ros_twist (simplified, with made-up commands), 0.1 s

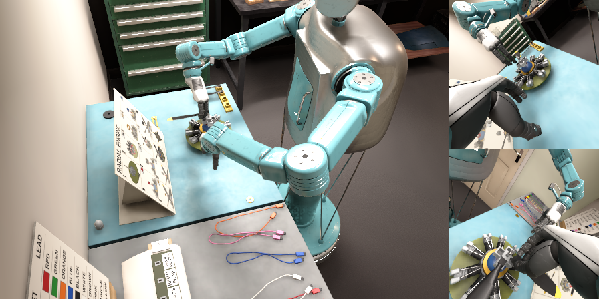R 475 -41 144, -1 -1 -100, -18 98 0, 8, tips 15 35 124, 21 58 125, 4 59 125. L 458 160 113, 0 0 -100, -26 97 0, 63, tips 15 -8 125, 22 -86 126, 4 -85 125. Base. Camera 509 935 962, -9 -69 -72, -99 11 2

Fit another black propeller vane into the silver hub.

right_twist: {linear: {x: 0.000, y: 0.000, z: 0.000}, angular: {x: 0.00, y: 0.00, z: 0.00}}
right_gripper: {position: 0.000}
right_thumb: {thumb_x: 0.000, thumb_y: 0.000, thumb_z: 0.000}
right_index: {index_x: 0.000, index_y: 0.000, index_z: 0.000}
right_middle: {middle_x: 0.000, middle_y: 0.000, middle_z: 0.000}
left_twist: {linear: {x: 0.000, y: 0.000, z: 0.000}, angular: {x: 0.00, y: 0.00, z: 0.00}}
left_gripper: {position: 0.063}
left_thumb: {thumb_x: 0.000, thumb_y: 0.000, thumb_z: 0.000}
left_index: {index_x: 0.000, index_y: 0.000, index_z: 0.000}
left_middle: {middle_x: 0.000, middle_y: 0.000, middle_z: 0.000}
cmd_vel: {linear: {x: 0.000, y: 0.000}, angular: {z: 0.00}}
